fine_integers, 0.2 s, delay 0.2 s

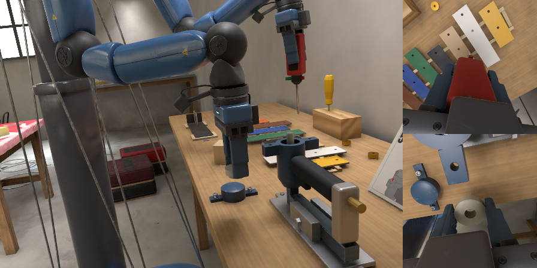R 404 -276 108, 1 0 -100, 37 -93 1, 42. L 543 83 278, 12 -5 -99, -41 -91 0, 46. Base. Camera 483 -848 328, -23 94 -25, 97 21 -11
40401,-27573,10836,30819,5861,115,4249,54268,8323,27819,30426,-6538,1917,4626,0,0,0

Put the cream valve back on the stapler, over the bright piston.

44507,-25949,19099,30837,5876,76,3265,54277,8318,27914,30427,-6538,1916,3635,8,-2,-2
